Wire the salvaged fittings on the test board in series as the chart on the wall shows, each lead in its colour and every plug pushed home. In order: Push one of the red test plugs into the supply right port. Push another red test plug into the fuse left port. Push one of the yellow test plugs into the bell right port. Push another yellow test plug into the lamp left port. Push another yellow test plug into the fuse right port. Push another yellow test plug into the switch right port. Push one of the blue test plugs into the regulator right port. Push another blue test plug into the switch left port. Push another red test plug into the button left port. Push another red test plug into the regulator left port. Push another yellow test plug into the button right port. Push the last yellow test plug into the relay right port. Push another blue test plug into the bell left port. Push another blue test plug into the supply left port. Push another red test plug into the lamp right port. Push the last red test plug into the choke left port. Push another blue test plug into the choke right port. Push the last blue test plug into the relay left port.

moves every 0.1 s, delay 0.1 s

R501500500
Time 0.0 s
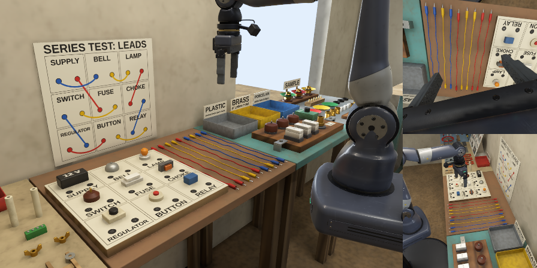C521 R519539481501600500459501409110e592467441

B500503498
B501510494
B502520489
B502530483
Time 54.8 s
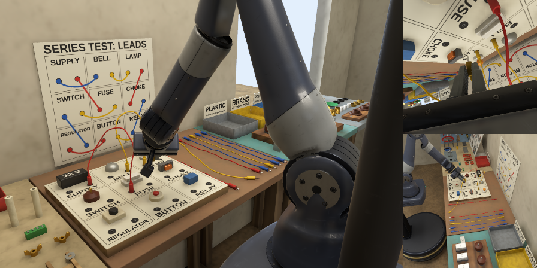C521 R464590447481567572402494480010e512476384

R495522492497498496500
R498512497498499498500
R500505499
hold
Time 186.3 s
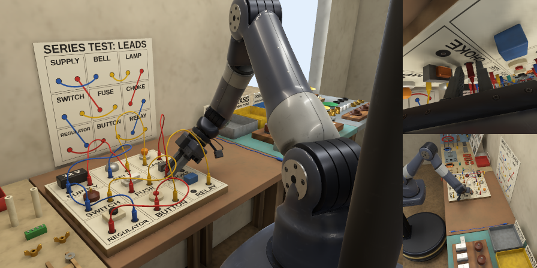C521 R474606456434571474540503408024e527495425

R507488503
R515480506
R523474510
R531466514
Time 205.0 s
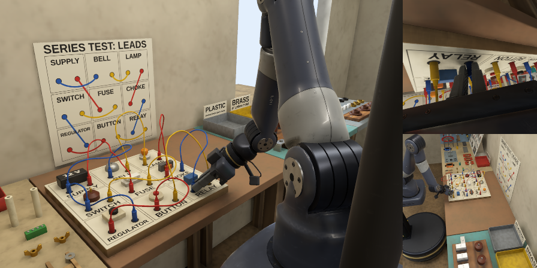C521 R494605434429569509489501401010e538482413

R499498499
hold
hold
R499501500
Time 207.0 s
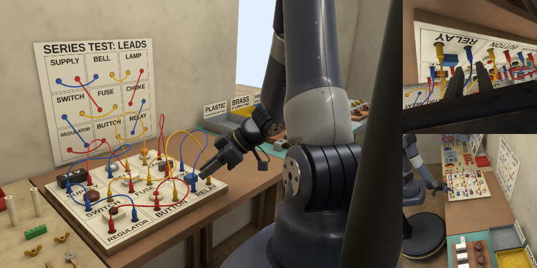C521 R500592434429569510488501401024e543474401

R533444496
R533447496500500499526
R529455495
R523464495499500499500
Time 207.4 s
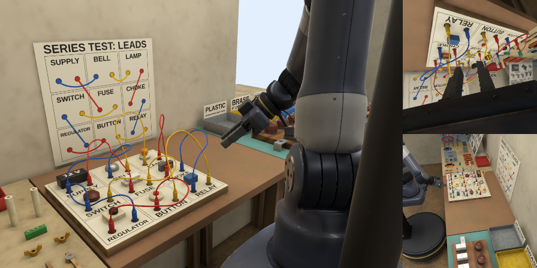C521 R515569432429570510488502401032e549466372

R514477497
R507487499
R503494501
hold
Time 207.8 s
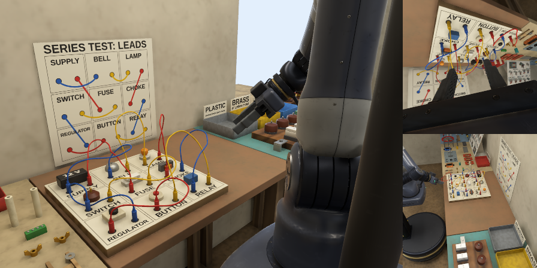C521 R520560431430570509488501401050e549465361

R500500500
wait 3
R500500501
hold
R499500501
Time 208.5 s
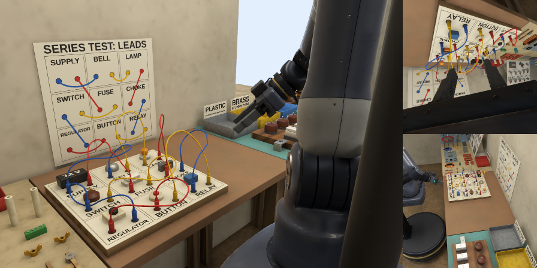C521 R520560431430570509488501401050e549465361

hold
hold
hold
hold
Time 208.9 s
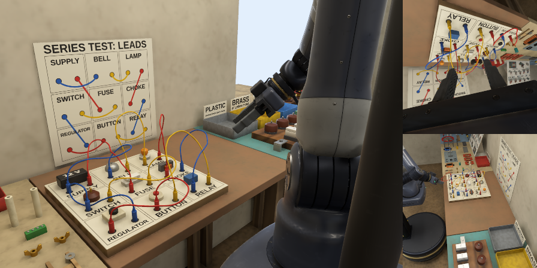C521 R520560431430570509488501401050e549465361

hold
hold
hold
hold
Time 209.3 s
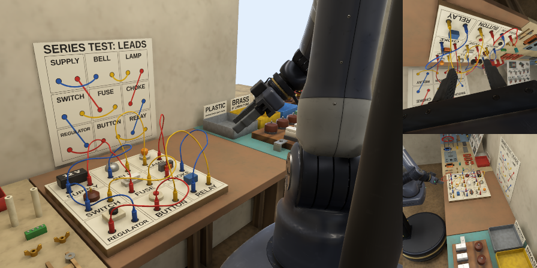C521 R520560431430570509488501401050e549465361

hold
hold
hold
hold
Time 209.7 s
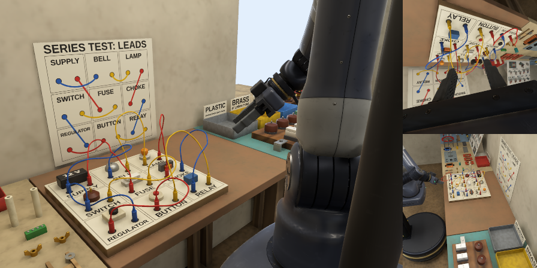C521 R520560431430570509488501401050e549465361

done
